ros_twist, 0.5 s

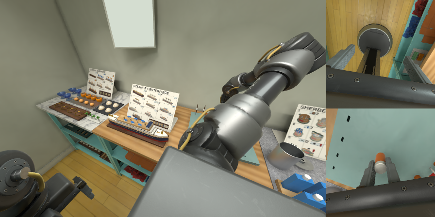R -5 -719 120, -1 0 -100, 79 -61 0, 23. L 316 -20 269, 0 0 -100, 0 -100 0, 110. Base. Head -63 35. Camera 90 -79 631, 37 -73 -58, -89 -45 0

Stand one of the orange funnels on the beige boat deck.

right_twist: {linear: {x: 0.206, y: 0.097, z: 0.041}, angular: {x: -0.01, y: 0.00, z: -0.04}}
right_gripper: {position: 0.014}
left_twist: {linear: {x: 0.000, y: 0.000, z: 0.000}, angular: {x: 0.00, y: 0.00, z: 0.00}}
left_gripper: {position: 0.110}
cmd_vel: {linear: {x: 0.000, y: 0.000}, angular: {z: 0.000}}
head: {pan: 0.00, tilt: 0.00}
